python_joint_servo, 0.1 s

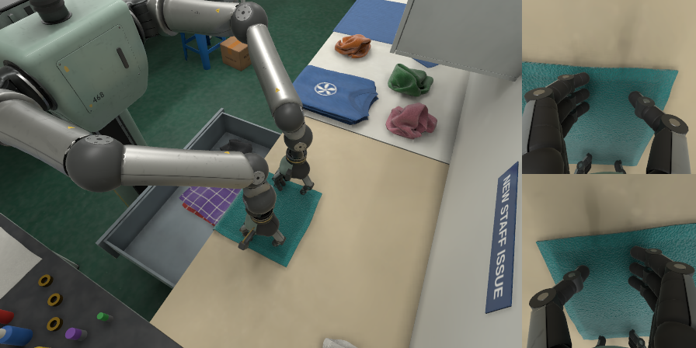R joints 95 5 -122 59 -63 20 -32, 647 -77 809, 1 2 -100, -100 1 0, 54, tips 0 -36 145, 23 36 147, 0 35 146, -23 34 147. L joints 97 11 -124 64 -61 21 -34, 645 123 811, 0 -2 -100, 100 0 0, 53, tips 0 36 145, 23 -34 146, 0 -34 147, -23 -35 147. Torso joints 691. Base. Camera 833 -357 1592, -32 49 -81, 87 49 -4
right.servo_j([1.661, 0.093, -2.133, 1.030, -1.103, 0.357, -0.559])
right.gripper.move(0.054)
right.move_thumb(0.000, -0.036, 0.145)
right.move_index(0.023, 0.036, 0.147)
right.move_middle(0.000, 0.035, 0.146)
right.move_ring(-0.023, 0.034, 0.147)
left.servo_j([1.694, 0.196, -2.169, 1.117, -1.072, 0.363, -0.591])
left.gripper.move(0.053)
left.move_thumb(0.000, 0.036, 0.145)
left.move_index(0.023, -0.034, 0.146)
left.move_middle(0.000, -0.034, 0.147)
left.move_ring(-0.023, -0.035, 0.147)
torso.move(0.691)
base.move(0.000, 0.000, 0.000)

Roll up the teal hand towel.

right.servo_j([1.662, 0.067, -2.147, 0.973, -1.114, 0.397, -0.586])
right.gripper.move(0.052)
right.move_index(0.023, 0.034, 0.146)
right.move_middle(0.000, 0.034, 0.146)
left.servo_j([1.697, 0.175, -2.178, 1.070, -1.083, 0.398, -0.614])
left.gripper.move(0.052)
left.move_middle(0.000, -0.034, 0.146)
left.move_ring(-0.023, -0.035, 0.146)
